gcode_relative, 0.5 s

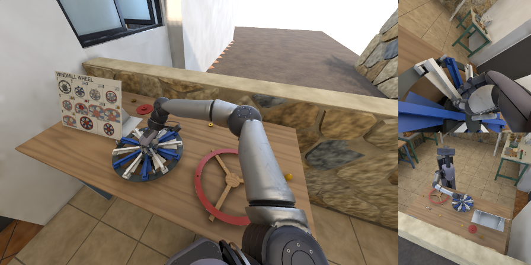R 507 -2 80, -4 2 -100, -29 96 3, 5, tips 13 29 105, 19 47 105, 4 46 105, -9 36 47. Base. Head -26 46. Camera 124 -36 539, 63 -30 -72, -43 -90 0

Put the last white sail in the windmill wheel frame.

G91 G1 X-0.2 Y0.1 Z-1.0 A0.0 B0.0 C0.0 S0.0
M100 (thumb) -1.2 -7.2 2.9
M100 (index) 0.4 3.2 1.2
M100 (middle) 0.2 3.2 2.0
